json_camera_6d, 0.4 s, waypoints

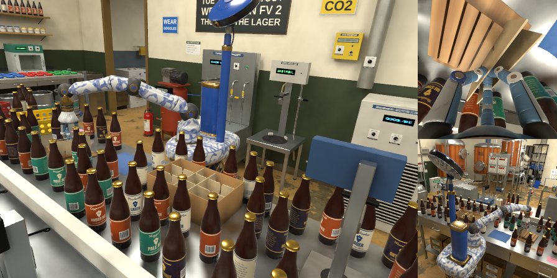R -738 -5 1394, -10 94 32, 69 30 -65, 0, tips 0 -8 146, 5 4 146, -6 5 145. Base. Camera 632, 5 -94 -34
{"arm": {"position": [-0.738, -0.005, 1.394], "rotation": [0.712, -0.158, 0.684, 0.695, 0.301, -0.654], "gripper": 0.000, "thumb": [0.000, -0.008, 0.146], "index": [0.005, 0.004, 0.146], "middle": [-0.006, 0.005, 0.145]}, "base": [0.000, 0.000, 0.000]}

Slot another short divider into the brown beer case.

{"arm": {"position": [-0.711, -0.113, 1.355], "rotation": [0.709, -0.159, 0.687, 0.686, 0.383, -0.619], "gripper": 0.018, "thumb": [0.000, 0.013, 0.133], "index": [-0.015, -0.013, 0.128], "middle": [0.014, -0.012, 0.128]}, "base": [0.000, 0.000, 0.000]}
